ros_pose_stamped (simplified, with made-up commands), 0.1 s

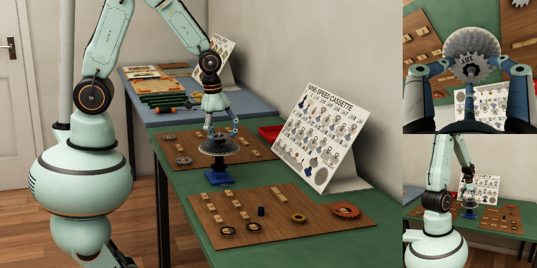R 351 -148 158, 10 -7 -99, 85 53 4, 72, tips 0 -42 146, 40 24 147, -38 20 147. Base. Camera -362 -1550 718, 40 86 -33, 91 -42 -1
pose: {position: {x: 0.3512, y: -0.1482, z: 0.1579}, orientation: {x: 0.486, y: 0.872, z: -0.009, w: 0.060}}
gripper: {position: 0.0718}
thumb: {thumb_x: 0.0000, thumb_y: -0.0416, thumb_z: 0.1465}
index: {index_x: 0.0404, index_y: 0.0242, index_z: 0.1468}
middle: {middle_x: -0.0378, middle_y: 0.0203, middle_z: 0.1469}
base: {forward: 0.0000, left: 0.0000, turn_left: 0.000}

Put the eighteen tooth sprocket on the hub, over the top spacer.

pose: {position: {x: 0.3524, y: -0.1490, z: 0.1569}, orientation: {x: 0.501, y: 0.863, z: -0.010, w: 0.060}}
gripper: {position: 0.0570}
thumb: {thumb_x: 0.0000, thumb_y: -0.0390, thumb_z: 0.1460}
index: {index_x: 0.0374, index_y: 0.0212, index_z: 0.1458}
middle: {middle_x: -0.0329, middle_y: 0.0183, middle_z: 0.1459}
